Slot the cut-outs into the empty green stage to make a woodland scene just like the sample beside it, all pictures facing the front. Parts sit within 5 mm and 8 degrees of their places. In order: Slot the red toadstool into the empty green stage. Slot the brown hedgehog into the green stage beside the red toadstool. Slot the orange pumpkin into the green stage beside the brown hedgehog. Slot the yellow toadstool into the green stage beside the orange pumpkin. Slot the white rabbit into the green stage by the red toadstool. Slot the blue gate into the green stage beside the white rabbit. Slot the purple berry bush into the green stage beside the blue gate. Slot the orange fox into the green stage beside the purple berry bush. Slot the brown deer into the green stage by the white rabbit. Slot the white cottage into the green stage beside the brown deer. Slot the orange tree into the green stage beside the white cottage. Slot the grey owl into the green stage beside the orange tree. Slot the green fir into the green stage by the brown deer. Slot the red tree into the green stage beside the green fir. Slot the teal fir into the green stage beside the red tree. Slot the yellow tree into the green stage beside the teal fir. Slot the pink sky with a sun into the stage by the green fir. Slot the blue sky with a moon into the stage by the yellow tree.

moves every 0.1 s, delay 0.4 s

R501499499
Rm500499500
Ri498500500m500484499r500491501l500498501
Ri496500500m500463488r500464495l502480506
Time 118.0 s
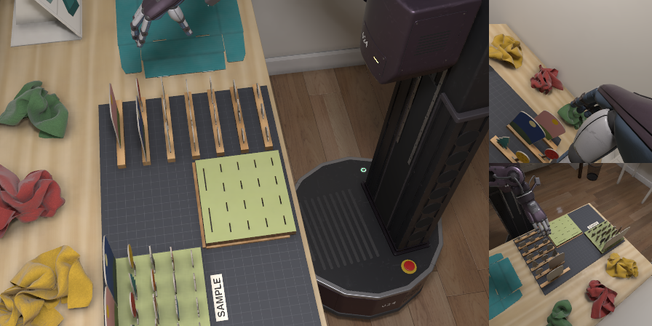C556 R460716470500600500404500473081t513490603i518589604m503590605r489590602l476588586e504670542

Ri496500500m501452468r502446473l505455497
Ri497500500m502463463r502455456l506448474
Rm502483472l504465460
Rr501496480
Rm500498494l500499487
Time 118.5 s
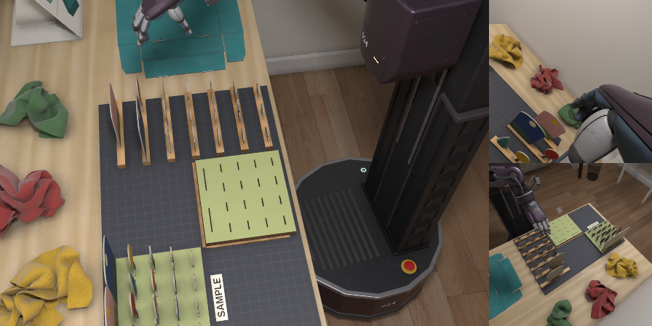C556 R460716470500600500404500473074t513490603i515589604m503563600r489567602l477577590e504670542

Rm500500496r500500498l501500498
Rr500501496l500501497 B497502499
Rr500501497l500501497 B489508496
R503499499 B478517492
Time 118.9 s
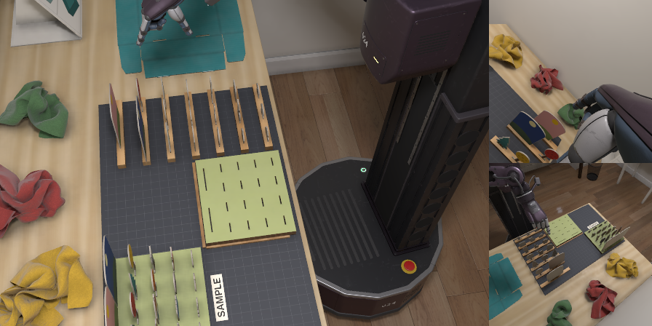C556 R460716470500600500404500473061t513489603i513589604m505537566r492533560l482532553e504670542

Rr500500499 B468526488
R507497497 B460532486
B453537483
B450540482
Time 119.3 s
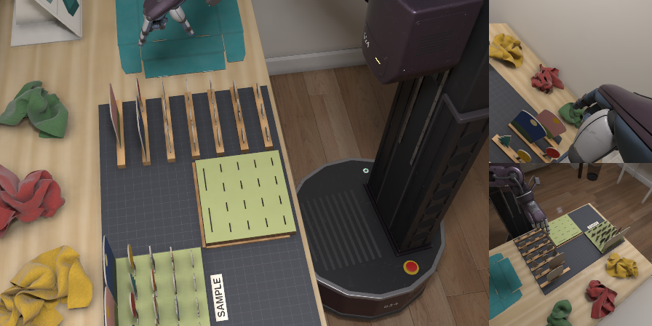C556 R462716471501600500404501474061t513489603i513589604m505537563r492534556l482533550e506670541

B450540481
B452538483
B456535484
B463529487
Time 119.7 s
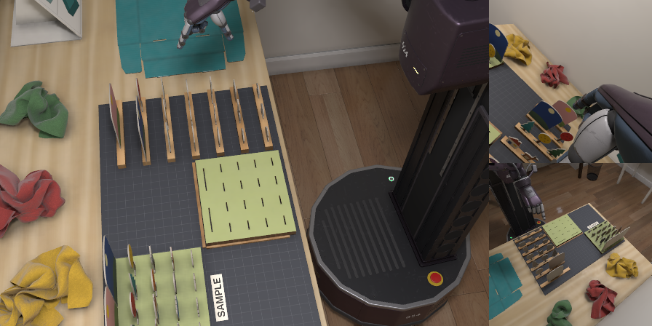C556 R483716467500600500403500478061t513489603i513589604m505537563r492534556l482533550e527670537

B472521490
B482513494
hold
hold
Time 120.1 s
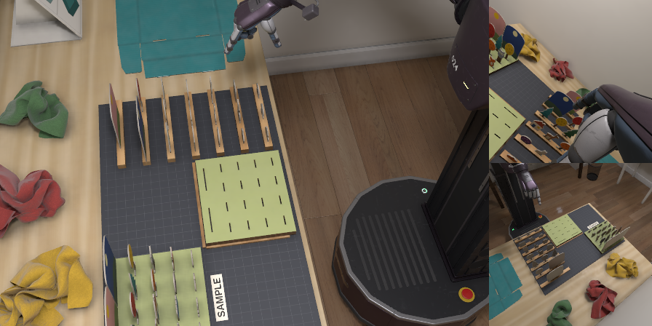C556 R506716463500600500402500483061t513489603i513589604m505537563r492534556l482533550e554670530

hold
hold
hold
R503499499t500501500i500499500
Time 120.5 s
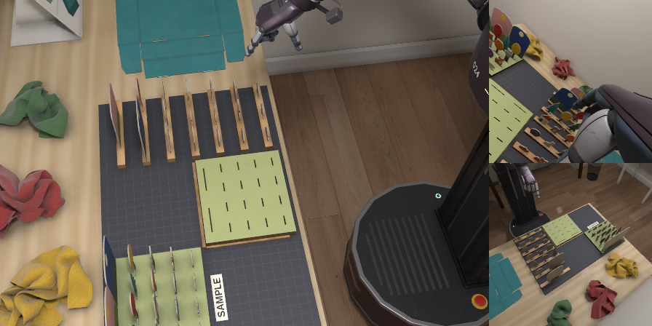C556 R513715461500600500401500484061t513489603i513589604m505537563r492534556l482533550e564670527

R501502508t500512501i500489501
R500505518500500501500i500487501
R499507526t500515501i500485501
R500509528t500512500i500487500
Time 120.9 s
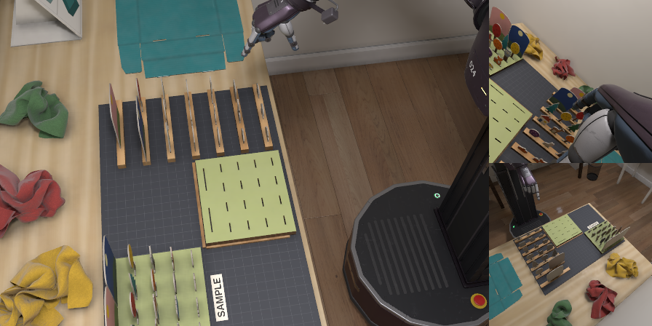C556 R512716461500600500401500484061t513489603i513589604m505537563r492534556l482533550e564670527

R500512528500500501500t500513500i500487500
R500514527t500513500i500488500
R499516526500500501500t500511500i500488500
R499518525500500501500t500509500i500489500e509511521
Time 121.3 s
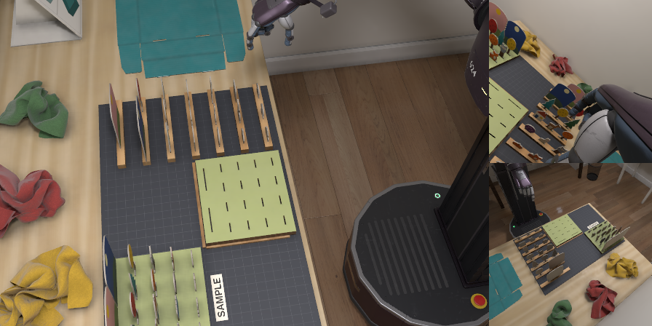C556 R511718469499600500401499484039t513503605i513574605m505537563r492534556l482533550e565672533

R500520524t500509500i500495500
R500521522500501501500t500503500i500496500
R500523520500501501500t500504500
R500524518t500504499i500494499m500500499
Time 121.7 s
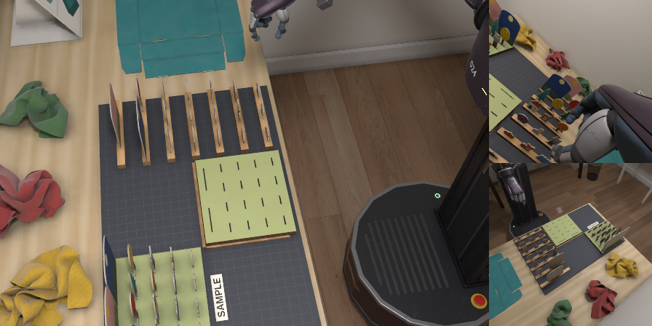C556 R511724480498600499401498484018t513518605i513559605m505537563r492534556l482533550e568677542

R500526517500500501500t501518494i502482493m500500498r500500498l500500498
R500527515500500502500t500506498i500494498m500500499r500500499l501500500
R500528513t499498501i499505501m500500501r500500501
R501529511t499493503m500500501r500500501l500500501
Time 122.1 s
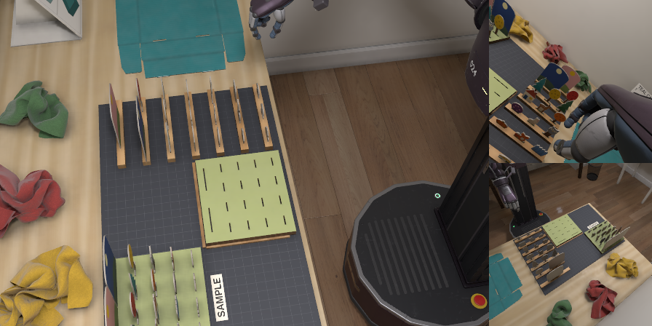C556 R510732488497600499401497485009t513523605i513553605m505537563r492534556l482533550e571682549

R500530510500500501500i499507502e503513507
R500530509
R500530508500500501500
R501530507500500501500
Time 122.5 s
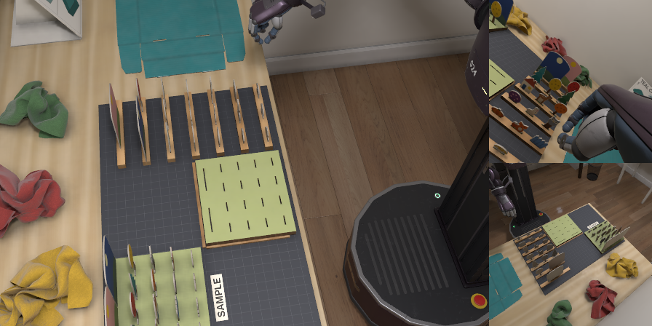C556 R510743494495600499401495485001t513529603i514548604m505537562r492534555l483533550e573689554

R501531506
R501531504500500501500
R500531503
R500531502
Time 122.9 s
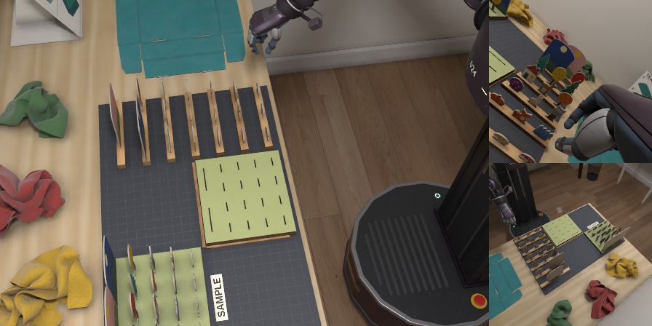C556 R510755498494600499401494485006t512526605i513552605m505537562r492534555l482533550e573694556

R501531502
R501531501
R501528501
R501524499
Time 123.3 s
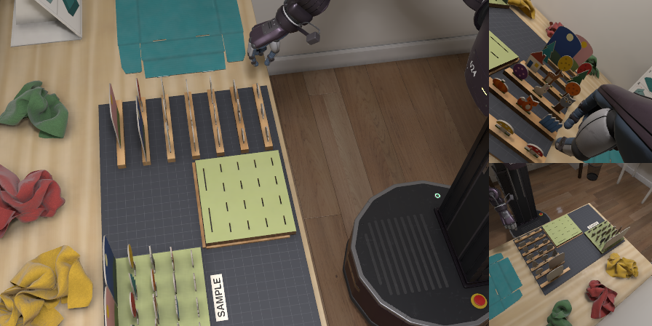C556 R510767500493600499401493485006t512526605i513552605m505537562r492534555l482533550e572700556

R501514499
R501506499
hold
hold
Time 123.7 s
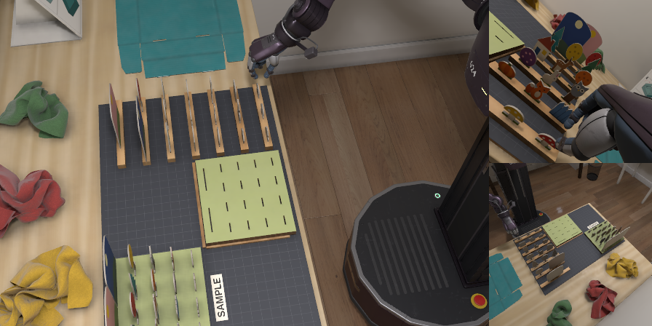C556 R510779501493600499401493485006t512526605i513552605m505537562r492534555l482533550e571706555

hold
hold
hold
R501498499
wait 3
R499507500
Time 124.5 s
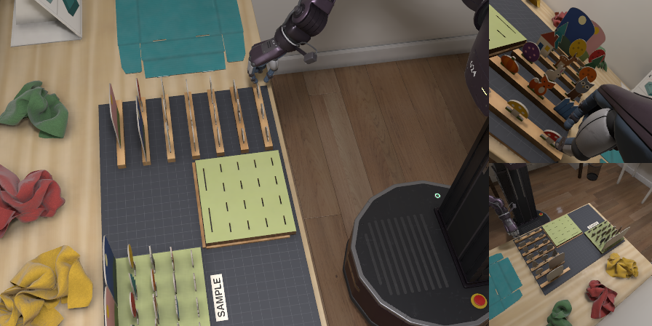C556 R510781501493600499401493485006t512526605i513552605m505537562r492534555l482533550e570709555

R498515500
R498519500
R499517499
R501511499
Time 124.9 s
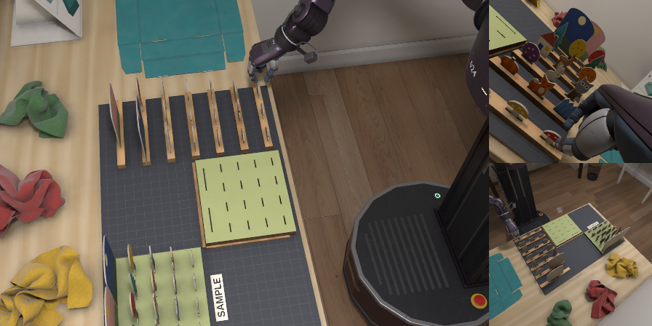C556 R510781501493600499401493485006t512526605i513552605m505537562r492534555l482533550e570708555

hold
R501500499
Rt500507500i500496501
hold
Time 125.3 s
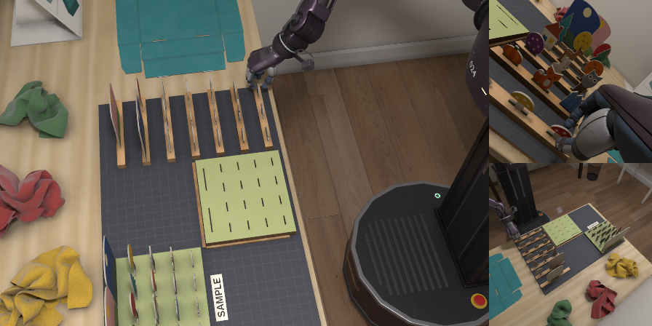C556 R509788501493600499401493485006t512526605i513552605m505537562r492534555l482533550e569712553

Rt501507500i501495500
Rt500507499i501492499
R501498500t501503499i501495499
R501488500t501504498i501494498m500500498r500500498l501500499
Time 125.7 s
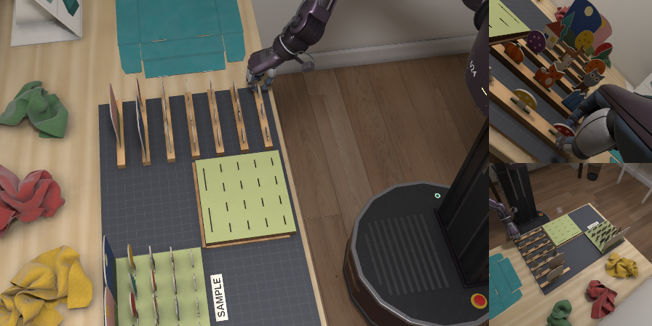C556 R509789501493600499401493485003t512529605i513551606m505537562r492534555l482533550e569713553

R501477499m500500497l501500498
R502466494500501501500t500505499i501493498r500500497
R503461488i501495499m500500497l500500498
R504465475500502500500e493482492
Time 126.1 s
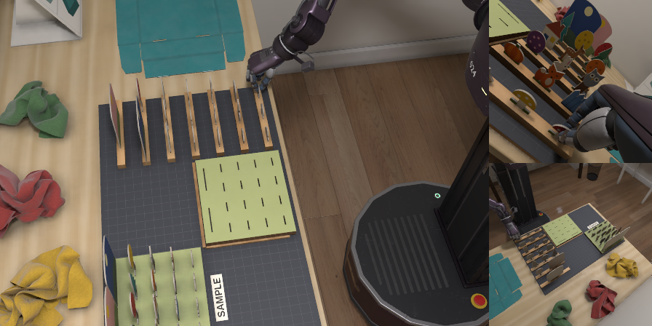C556 R509788501493600499401493485000t513534605i514547606m505537562r492534555l482533550e569713553

R506472462501502500500r500501498l500501499e484484482
R508483449501502500500i500494498m500500499l500501499e475489470
R509491443500502500500e471495461
R509499439500503499500
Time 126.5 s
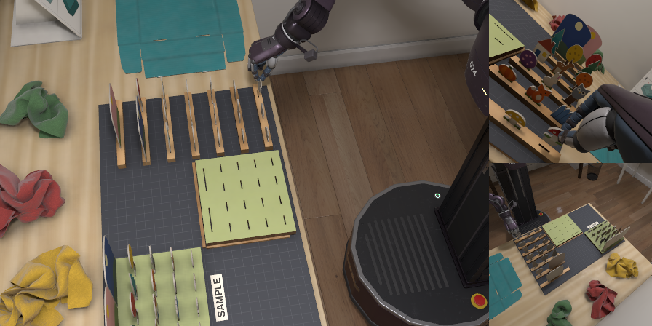C556 R509776498492600499401492486000t513535605i514546606m505537559r492534553l482533548e570708555

R510503438
R510505438500502500500
R510505439500502501500e478504444
R510505439e482496440
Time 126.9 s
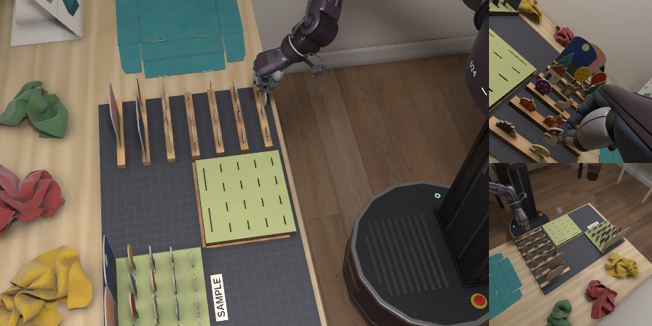C556 R512770479492600499401492489000t512535605i514546606m505537557r492535551l482534546e562703544

R511506439500502500500e487489435
R510506439499502500500e492492433
R510505440500502500500e497499437
R510505440500502500500e501508441
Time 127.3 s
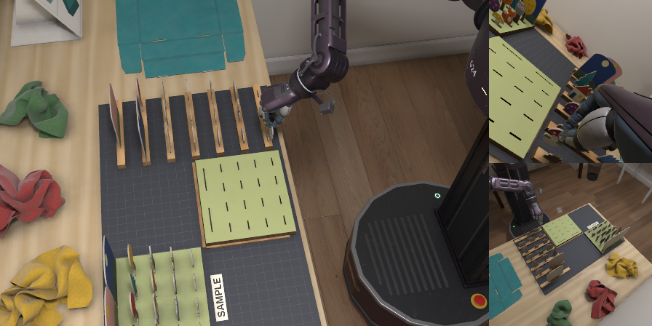C556 R516772456493600500401493492000t512535605i514546606m505537557r492535551l482534546e552705524

R510506440500502500500e506512441
R509508444e508519449
R508511453
R506514469e507531477
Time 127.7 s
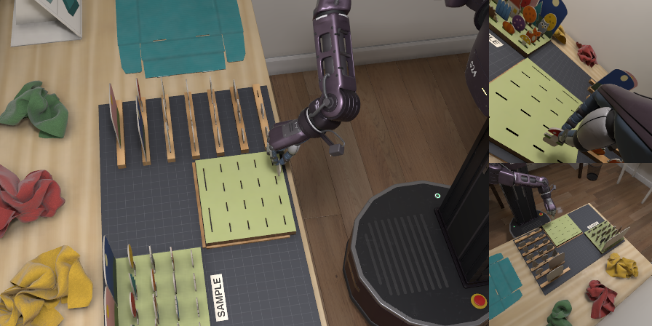C556 R519774432493600500400493494000t512535605i514546606m505537557r492535551l482534546e548703499

R504518485e505531490
R502513496e502522499
hold
hold
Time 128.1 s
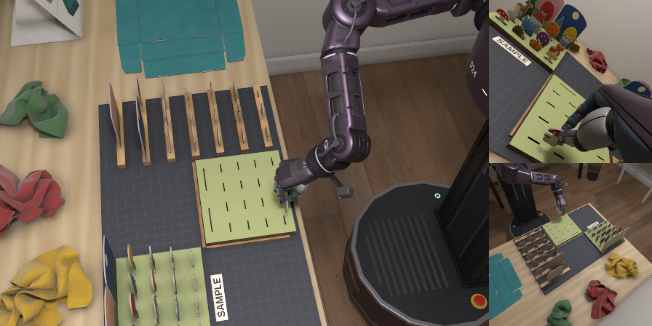C556 R522778412493600500400493496000t512535605i514546606m505537557r492535551l482534546e551709478

hold
hold
R498496501498500500500
R495494502497500500500e498503509
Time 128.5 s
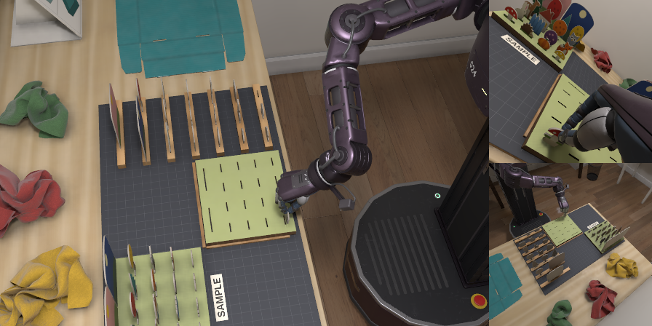C556 R523782410493600500400493496000t512535605i514546606m505537557r492535551l482534546e552718476

R496494502
hold
R501499500500499500500
hold
hold
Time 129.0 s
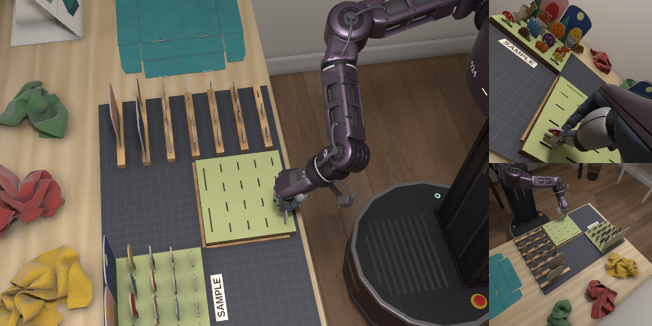C556 R521780410493600498400493496000t512535605i514546606m505537557r492535551l482534546e552718477

R502502500499500500500
R503504501499499499500e499498501
R503505501e499497501
R501503500
R501504500
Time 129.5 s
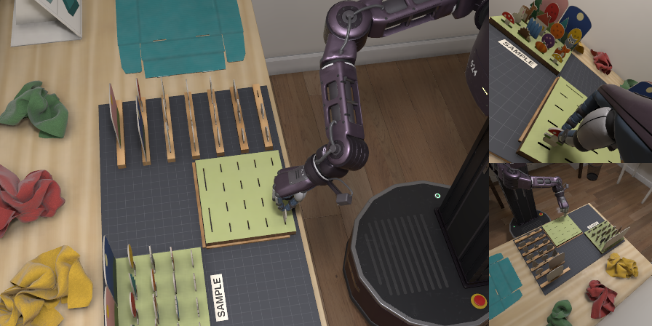C556 R521780411493600497400493495000t512535605i514546606m505537557r492535551l482534546e551718479

R501504499e501508501
R501505499
R501504500
R501502500
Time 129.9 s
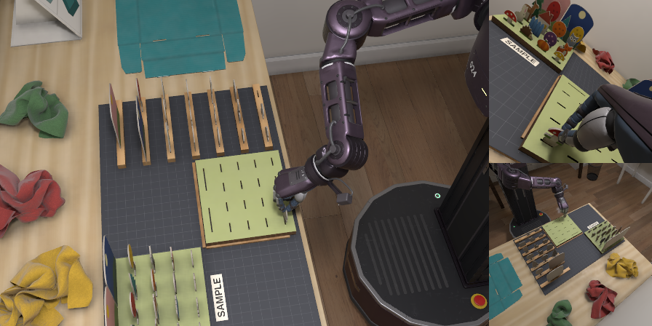C556 R522782411494600496400494494000t512535605i514546606m505537557r492535551l482534546e551718479

hold
hold
hold
R501504500
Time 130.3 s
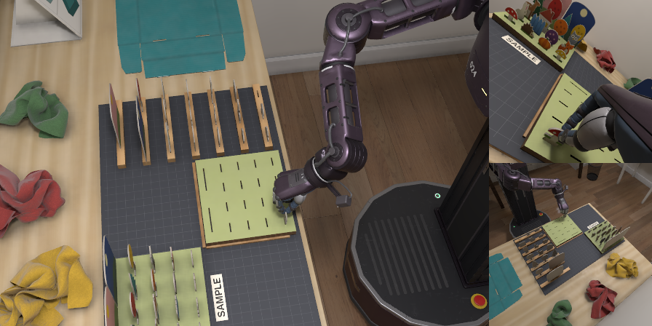C556 R522784411494600496400494494000t512535605i514546606m505537557r492535551l482534546e551720479

R501508500t501504499i501496499e502511501
R501508500t500501500i500499500
Rt500499500i500501500
Rt500497500i500503500
Rt500495500i499505500
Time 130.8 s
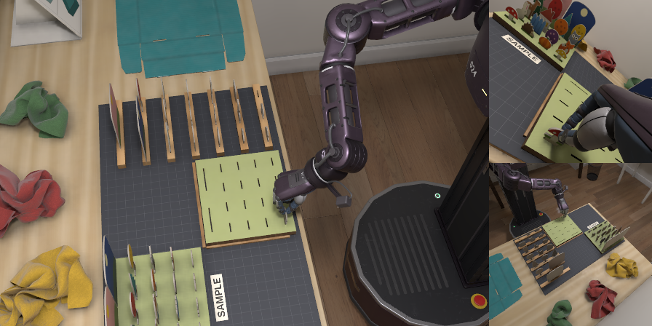C556 R522784411494600496400494494000t512535605i514546606m505537557r492535551l482534546e551721479

Rt500491499i499508499m500500502r500500502l500500501
Rt500493499i499505499l500499502
Rt500496500r500500503
Rm500500502l500499502
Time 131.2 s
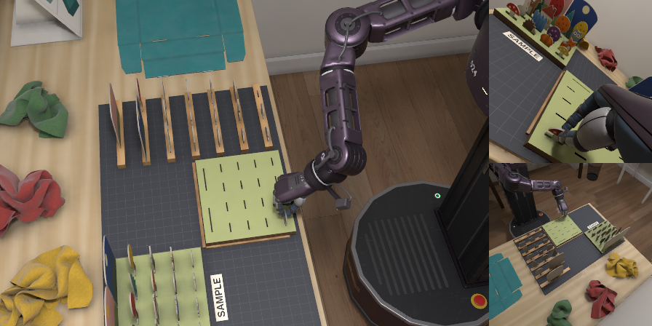C556 R522786411494600496400494494000t512533605i513547606m505537557r492535551l482534546e552723479

Ri500499500r500500502
Rm500500502l500500502
R501499499
R501497500r500499501
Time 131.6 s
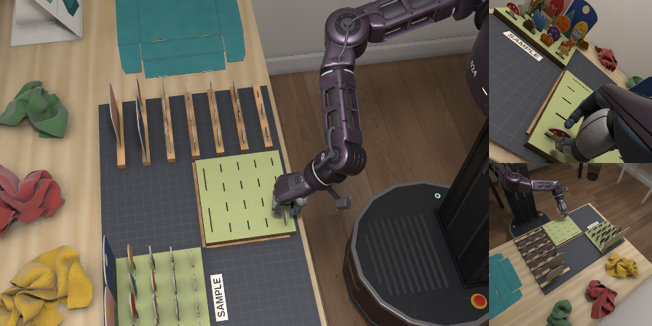C556 R522787411494600496400494494007t512526604i513553605m505537559r492534553l482533548e552723479

R501489501500499500500m500500501e497488501
R500482505500498501500e495477504
R498481517501497501500e493467513
R496485532e491470527
R494492547501497500500e491477542
R493496557501497500500
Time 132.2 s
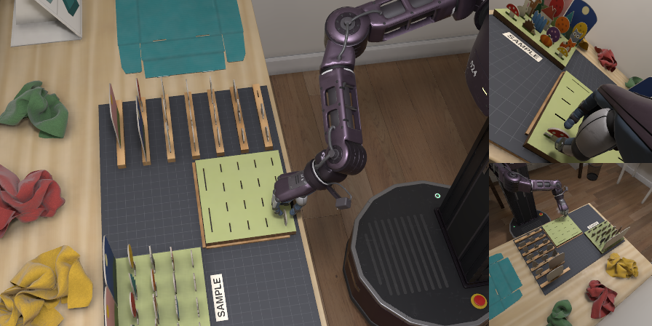C556 R522785411494600496400494494007t512526605i513553605m506537562r492534556l482533550e552722479

R492497561502497500500
R492499561502497500500
R492499560502497500500
R492499560501497501500
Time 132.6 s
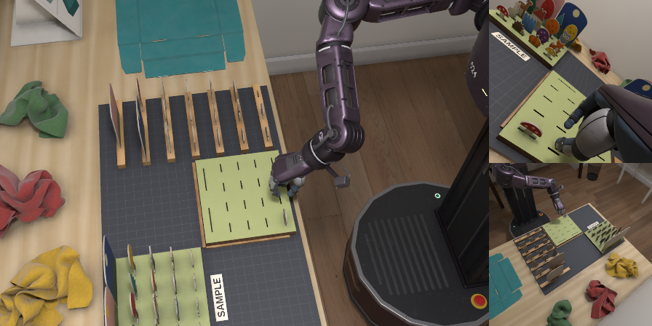C556 R520780422493600497401493490006t512526605i513552605m506537562r492533556l482533550e548712489

R493500558
R494502553e515497547
R495508540
R497513524
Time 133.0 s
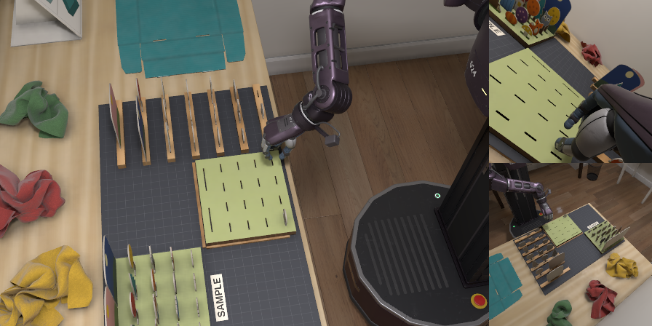C556 R517779445493600499401493486006t512526605i513552605m506537562r492533556l482533550e548709511

R499511510
hold
hold
hold
